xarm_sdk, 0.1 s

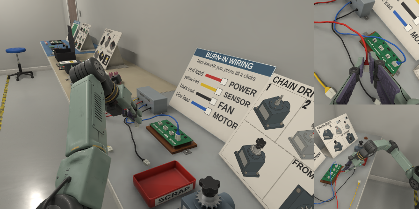R 720 251 952, 55 37 -74, 80 -50 34, 12. Camera 578 -444 1296, 28 88 -39, 95 -30 0
arm.set_servo_cartesian([720.0, 251.0, 951.8, 155.2, -35.0, 72.8])
arm.set_gripper_position(82)

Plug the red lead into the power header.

arm.set_servo_cartesian([744.7, 268.1, 953.9, 149.8, -51.4, 65.0])
arm.set_gripper_position(0)
